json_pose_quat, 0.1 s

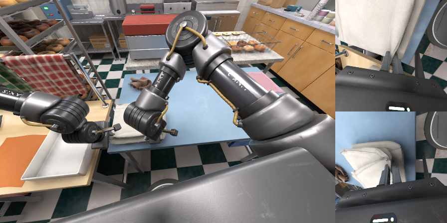R 403 -22 901, 38 -2 -92, -91 13 -38, 7. L 436 191 902, 37 -9 -93, -92 13 -38, 8. Base. Head -14 52. Camera 124 -18 1422, 60 -15 -78, -25 -97 0
{"right": {"position": [0.403, -0.022, 0.901], "rotation": [0.142, -0.644, 0.739, -0.135], "gripper": 0.007}, "left": {"position": [0.436, 0.191, 0.902], "rotation": [0.113, -0.640, 0.744, -0.156], "gripper": 0.008}, "base": [0.000, 0.000, 0.000], "head": [-0.250, 0.902]}

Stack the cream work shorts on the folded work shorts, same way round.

{"right": {"position": [0.402, -0.022, 0.901], "rotation": [0.140, -0.645, 0.740, -0.133], "gripper": 0.005}, "left": {"position": [0.435, 0.191, 0.902], "rotation": [0.112, -0.640, 0.744, -0.155], "gripper": 0.005}}
